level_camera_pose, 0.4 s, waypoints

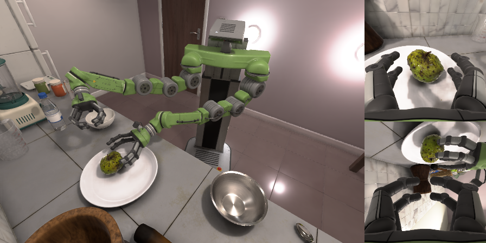R -358 436 509, 41 49 -77, 90 -7 44, 17, tips 18 -17 130, 18 17 130, -18 17 130, -18 -16 130. L -255 533 454, -73 23 -64, -66 0 75, 106, tips 18 61 147, 18 -61 147, -18 -60 147, -18 60 147. Camera 612, 2 62 79, 100 -3 0
R410609377541549423590493544017t500500500i500500500m500500500r500500500 L436633363427523436434500575106t500500500i500500500m500500500r500500500

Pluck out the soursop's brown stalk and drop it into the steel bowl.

Rr500500501 L431641359427524436434501575082t500489500i500511500m500518500r500497500
